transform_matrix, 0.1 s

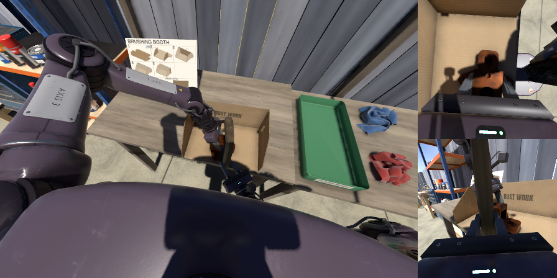R 347 -18 101, 79 61 0, 61 -79 -1, 29. L 459 18 70, -2 -42 -91, -100 5 0, 56. Base. Camera 123 11 677, 49 10 -87, 19 -98 0
right matrix: 0.003 0.615 0.789 0.347 -0.005 -0.789 0.615 -0.018 1.000 -0.005 0.001 0.101; gripper: 0.029
left matrix: -0.041 -0.999 -0.020 0.459 -0.907 0.046 -0.418 0.018 0.419 0.001 -0.908 0.070; gripper: 0.056
base: 0.000 0.000 0.000

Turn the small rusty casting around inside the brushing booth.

right matrix: 0.001 0.615 0.789 0.346 -0.004 -0.788 0.615 -0.017 1.000 -0.004 0.002 0.101; gripper: 0.000
left matrix: -0.274 -0.953 -0.129 0.458 -0.862 0.303 -0.407 0.016 0.427 -0.001 -0.904 0.077; gripper: 0.046
base: 0.000 0.000 0.001
